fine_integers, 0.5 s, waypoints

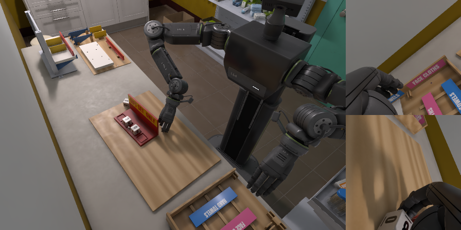R 446 -156 36, 16 -21 -96, 80 60 0, 27, tips 13 20 104, 20 60 105, 5 60 104, -8 34 54, -18 33 49. L 485 297 276, 0 0 -100, -100 0 0, 81, tips 13 10 103, 18 -89 104, 3 -90 105, -11 -90 102, -24 -88 86. Base. Camera 870 329 828, -47 -48 -74, -75 67 3
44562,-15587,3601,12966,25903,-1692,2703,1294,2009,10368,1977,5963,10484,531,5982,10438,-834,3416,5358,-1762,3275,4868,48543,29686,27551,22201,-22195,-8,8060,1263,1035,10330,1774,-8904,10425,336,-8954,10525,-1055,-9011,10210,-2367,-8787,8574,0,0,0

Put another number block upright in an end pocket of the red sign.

45146,-6036,5864,9225,27363,-1263,1141,1468,3990,9831,1871,4838,10253,471,5056,10177,-824,3405,4974,-1722,3278,4483,48521,29688,27560,22196,-22190,-3,8060,1263,1035,10330,1774,-8904,10425,336,-8954,10525,-1055,-9011,10210,-2367,-8787,8574,-6,-1,1
